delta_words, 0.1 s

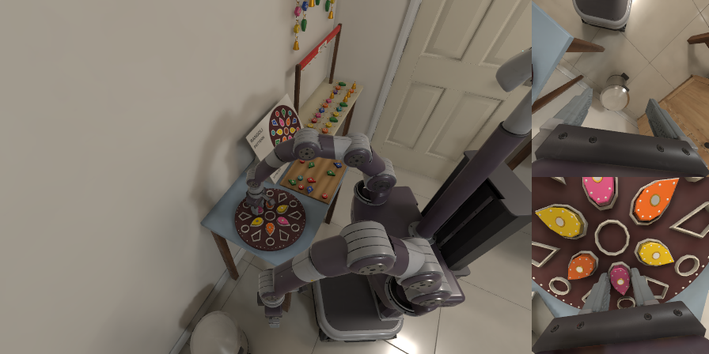R -84 993 656, -1 100 1, -50 0 -86, 39. L -16 896 210, 0 100 0, 2 0 -100, 94. Base. Camera 1030, -4 76 65, 100 5 0

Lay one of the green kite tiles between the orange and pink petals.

R up 4 tipaway 0 open 8 L right 0 tipaway 0 B500500500
